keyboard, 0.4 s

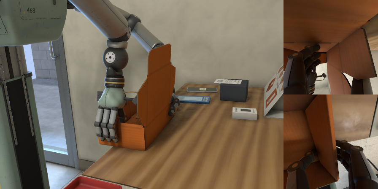R -106 339 744, -10 97 -21, -43 -23 -87, 45, tips 0 -47 146, 23 15 146, 0 15 147, -23 17 148. L 57 336 910, -11 55 -83, 97 -13 -21, 49, tips 0 31 145, 23 -36 146, 0 -36 146, -23 -36 146. Base. Camera 1135, -1 28 96, 100 5 0

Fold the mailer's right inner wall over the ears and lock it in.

R> thumb 0 12 -2 index 0 7 1 middle 0 6 1 ring 0 4 1 L> x4
